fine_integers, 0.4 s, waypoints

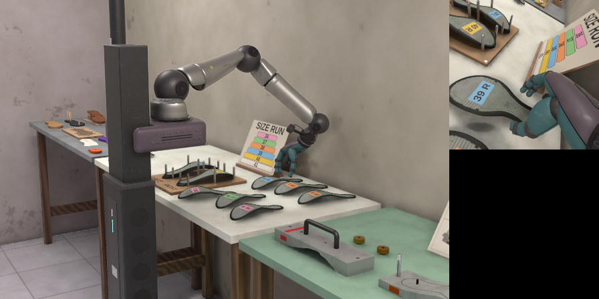R 539 21 46, -24 0 -97, -1 100 1, 58, tips 15 10 125, 24 83 126, 6 83 126, -10 40 66, -22 39 60. Base. Camera -782 -1775 601, 50 84 -21, 86 -51 0
53856,2060,4615,228,-29014,-100,5817,1532,1019,12462,2356,8325,12596,592,8349,12570,-1023,4013,6580,-2170,3869,5971,0,0,0

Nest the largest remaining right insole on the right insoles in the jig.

53886,2138,2801,197,-29029,-132,5782,1512,970,12456,2351,8320,12598,588,8343,12570,-1029,4010,6569,-2142,3866,5982,17,52,0
